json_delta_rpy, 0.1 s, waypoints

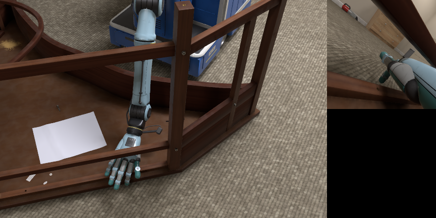R 996 296 16, 38 7 -92, 88 27 38, 0, tips 66 124 88, 25 102 149, 5 183 121, -21 172 116, -47 147 101. Camera 1666 824 1287, -60 -34 -72, -51 86 2

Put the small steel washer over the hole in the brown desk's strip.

{"arm": {"position": {"x": -1.6, "y": -1.0, "z": -0.8}, "rotation": {"roll": -1.0, "pitch": 2.1, "yaw": -0.3}, "grip": 0.01, "thumb": {"thumb_x": -0.1, "thumb_y": 0.1, "thumb_z": 0.0}, "middle": {"middle_x": 0.0, "middle_y": 0.5, "middle_z": 0.2}, "ring": {"ring_x": 0.1, "ring_y": 0.0, "ring_z": 0.0}, "little": {"little_x": -0.1, "little_y": 0.0, "little_z": 0.0}}}
